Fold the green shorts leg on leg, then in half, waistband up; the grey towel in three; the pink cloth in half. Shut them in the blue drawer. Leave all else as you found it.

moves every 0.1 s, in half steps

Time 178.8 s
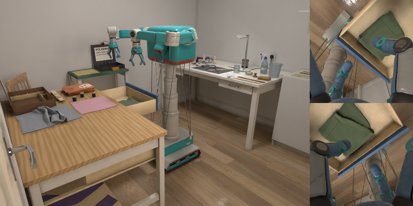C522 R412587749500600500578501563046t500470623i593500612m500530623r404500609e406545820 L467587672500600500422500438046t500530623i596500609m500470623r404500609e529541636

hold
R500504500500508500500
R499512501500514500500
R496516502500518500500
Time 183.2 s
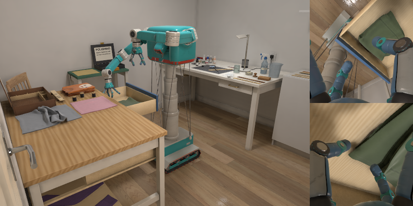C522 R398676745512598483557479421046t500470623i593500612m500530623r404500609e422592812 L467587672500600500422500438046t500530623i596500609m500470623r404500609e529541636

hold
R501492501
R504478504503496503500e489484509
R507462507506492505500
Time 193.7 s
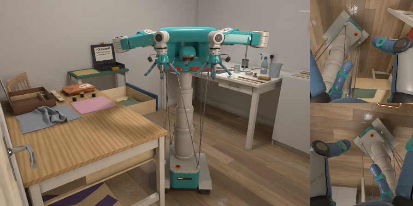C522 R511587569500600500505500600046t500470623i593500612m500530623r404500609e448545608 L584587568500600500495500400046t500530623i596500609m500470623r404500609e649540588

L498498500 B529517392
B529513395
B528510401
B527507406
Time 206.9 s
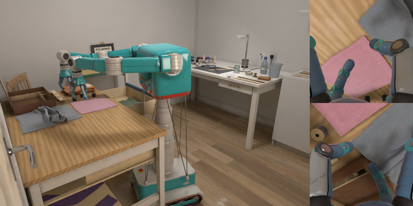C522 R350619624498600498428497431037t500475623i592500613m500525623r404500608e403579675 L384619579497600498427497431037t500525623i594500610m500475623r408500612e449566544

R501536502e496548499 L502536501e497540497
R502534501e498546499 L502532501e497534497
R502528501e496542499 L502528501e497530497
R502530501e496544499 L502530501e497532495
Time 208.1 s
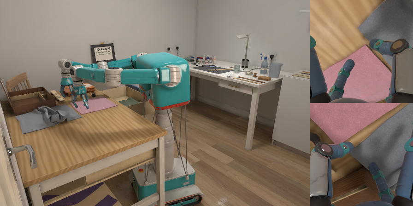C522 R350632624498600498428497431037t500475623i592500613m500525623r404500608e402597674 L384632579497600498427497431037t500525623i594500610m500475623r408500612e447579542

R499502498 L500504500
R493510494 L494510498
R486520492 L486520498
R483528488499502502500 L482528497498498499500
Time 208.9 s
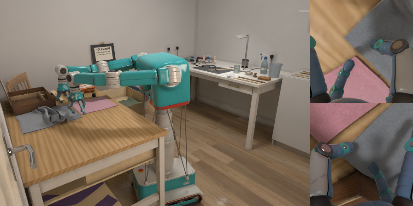C522 R344641620497600498427497432037t500475623i592500613m500525623r404500608e404593663 L378641578498600498428497431037t500525623i594500610m500475623r408500612e446585550

R490518493 L488516498
hold
hold
hold
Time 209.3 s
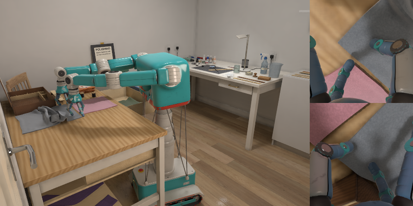C522 R342644619497600498427496432037t500475623i592500613m500525623r404500608e407589657 L376644578498600498428497431037t500525623i594500610m500475623r408500612e445587554

hold
R502508501e511488478 L501506496
R502516501e516484469 L501516496
R504512499e509492478 L502520494
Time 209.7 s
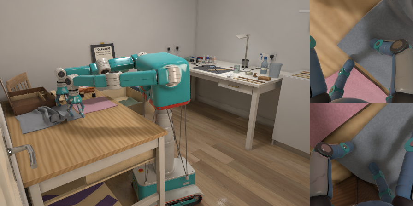C522 R342647619497600498427496432037t500475623i592500613m500525623r404500608e408588653 L376646577498600498428496431037t500525623i594500610m500475623r408500612e445588554

Re502500492 L503516497
L502508499
hold
hold
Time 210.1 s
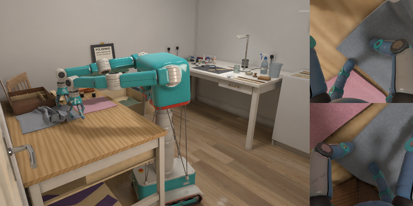C522 R342647619497600498427496432037t500475623i592500613m500525623r404500608e409587652 L376647577497600498428497431036t500525623i594500610m500475622r408500612e445588553

hold
R502492494e485526535
R508488494499500502500e475550563
R510492501499500504500 L501506498t500500501
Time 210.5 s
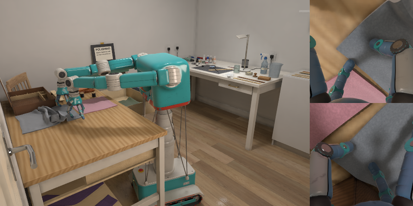C522 R343646618497600498427496431037t500475623i592500613m500525623r404500608e406593659 L376648577497600498428497431036t500525623i594500610m500476622r408500612e445589553

R506488500496500505500 Lt500498500i502500498m500502500
R507498498 Lt500494498i499500500m500508498r498500499
R503502497499500502500 Li497500503r501500501
R502504499 Lt500497499i497500503m500504500r502500502
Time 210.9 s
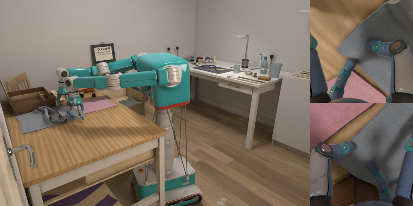C522 R344646618494600496428493431037t500475623i592500613m500525623r404500608e405597664 L376648576498600498428497431027t500521622i592500613m500481621r407500612e445589553

R502506501 Lm500499501
Lt500501501r501500501
Li502500499m500497502r499500499
Lt500501501i503500497m500496502
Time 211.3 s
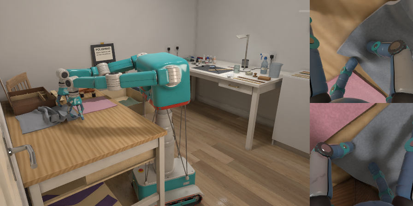C522 R344647618494600496428493431037t500475623i592500613m500525623r404500608e405598665 L376648576497600497428496431025t500520622i589500614m500482620r409500613e445589553

Lt500502501i504500497r498500498
Li502500498r497500497
Lr496500496
R502498501 Li501500499
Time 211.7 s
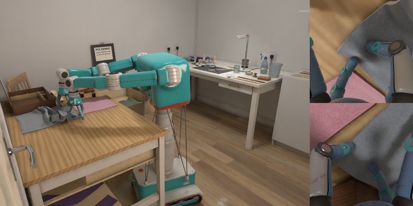C522 R344647618494600496428493431037t500475623i592500613m500525623r404500608e405598664 L376648576497600497428496431025t500520622i592500612m500482621r410500614e445589553

R500502500501500498500 Lm500496502r495500496
R498508501
R496510499501498498500 Li501500499
R496508501501498498500 Li501500499
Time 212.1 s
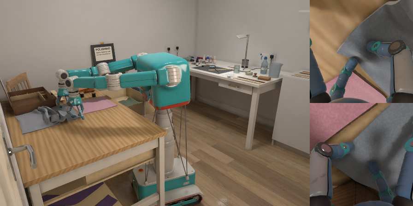C522 R344649618495600497428494431037t500475623i592500613m500525623r404500608e405596662 L376648576497600497428496431025t500520622i593500611m500482621r406500611e445589553

R498502499501500498500
Li501500499r499500499
L502502501500500500500
Rt500499500
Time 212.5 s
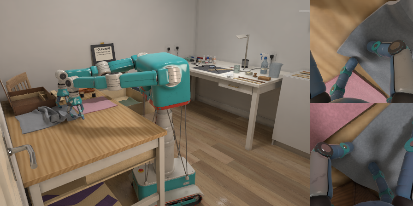C522 R343649618496600497428495431037t500475623i592500613m500525623r404500608e406594659 L376648576497600497428496431025t500521622i594500610m500482621r406500611e445589553

hold
hold
R502502501501500498500t500504500i505500496m500494499 L502504501501500498500t500499500m500500501
R503502503501500496500 L502504501503500497500t500495499i497500503m500505499r501500501
R504502501m500494500 Lt500494498i495500504m500508498r504500503
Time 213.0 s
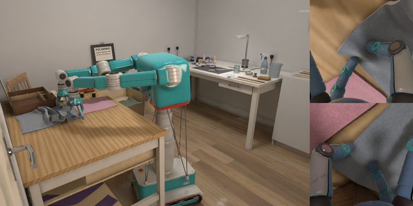C522 R344649618497600498428497431031t500478623i594500611m500522623r404500608e407592657 L376648576498600498428497431023t500520622i594500610m500483621r406500611e445589554

R502502501t500504500m500495500 Lt500494498m500507497r506500505
Rt500504500m500496500 Lt500495499i495500504m500506498r506500505
Rm500495500 Li494500504r505500504
Rt500504501m500495500
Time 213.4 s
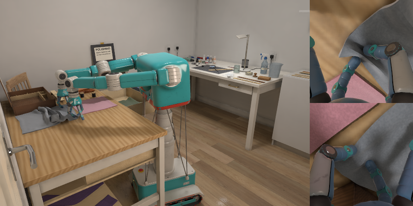C522 R344649618498600498428497431022t500482623i596500609m500518623r404500608e407592657 L376648576498600499428498431010t500513620i588500615m500490619r413500616e445589554

Rt500504501m500495500 Lt500498499i494500504m500503499
Rm500495500 Lt500497499i494500503m500504499r502500501
Rt500505500m500494500 Li494500503
Rt500505500m500494500 Lt500498500i495500503
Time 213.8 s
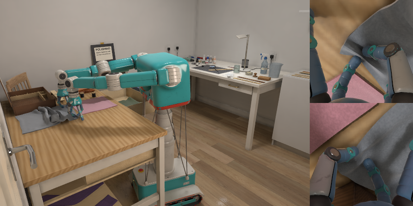C522 R344649618498600498428497431015t500486623i596500609m500514624r404500608e407592657 L376648576498600499428498431007t500512619i582500619m500491619r416500618e445589554

Rt500506499m500493499 Lt500498500i495500503
Rt500506500m500492499 Lm500503499
Rt500506499m500497498 Lt500497500m500504499
Rt500503499m500495498 Li499500500
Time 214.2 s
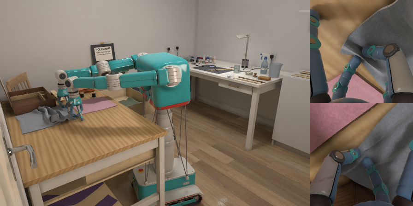C522 R344649618497600498428497431007t500490624i596500609m500511625r404500608e407592657 L376648576498600499428498431006t500511620i577500622m500491619r419500620e445589554

Rt500506496i499500500m500489494r501500502 Lt500497499
Rt500509495i497500503m500484492r504500503 Lt500496499m500505498
Rt500515491i495500504m500476485r505500504 Lt500491495i502500499m500513492r495500497
R501500502t500522485i495500504m500468475r507500505 L502504499t500483489m500523483
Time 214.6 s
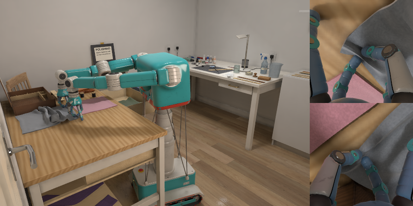C522 R344649618498600498428497431002t500493623i593500612m500508623r408500612e407593657 L376648576498600499428498431004t500509620i576500621m500492619r419500620e445589554

Rt500524482i495500504m500465470r504500503 Lt500482487i501500500m500525480
Ri495500504r503500502 Lt500483488i499500500r498500499
R501500502i494500504r501500501
Ri497500502 Lm500524481
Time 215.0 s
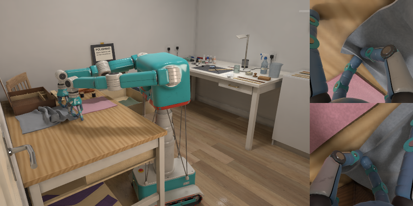C522 R344649618498600498428497431000t500493623i588500616m500507623r415500618e407593657 L376648576498600499428498431001t500508619i577500621m500493619r415500617e445589554

Ri498500501r499500499 Li499500500
Ri497500501
Ri497500502 Lr501500500
Ri495500503r503500501
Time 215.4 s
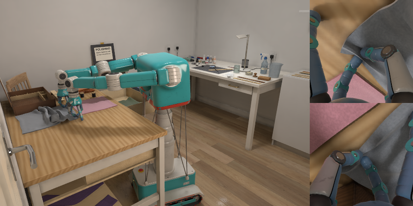C522 R344649618498600498428497431000t500493623i583500618m500507623r416500618e407593657 L376648576498600499428498431001t500508620i575500621m500494618r415500617e445589554

Ri495500503r504500502 Lr501500501
R501498502i498500501r505500503 L502502499r504500502
R501496502i499500500r506500503 L502498499r505500503
R501492502i499500500 L502494499r502500501
